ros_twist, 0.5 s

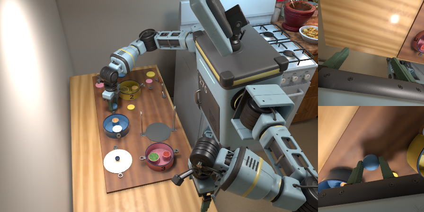R 496 -291 50, 1 1 -100, -57 -82 -2, 41. L 277 420 266, -1 0 -100, 0 -100 0, 110. Base. Camera 514 839 1097, -17 -70 -69, -97 23 0

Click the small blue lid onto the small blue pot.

right_twist: {linear: {x: 0.003, y: 0.092, z: 0.081}, angular: {x: 0.01, y: 0.01, z: -0.95}}
right_gripper: {position: 0.031}
left_twist: {linear: {x: 0.000, y: 0.000, z: 0.000}, angular: {x: 0.00, y: 0.00, z: 0.00}}
left_gripper: {position: 0.110}
cmd_vel: {linear: {x: 0.000, y: 0.000}, angular: {z: 0.000}}
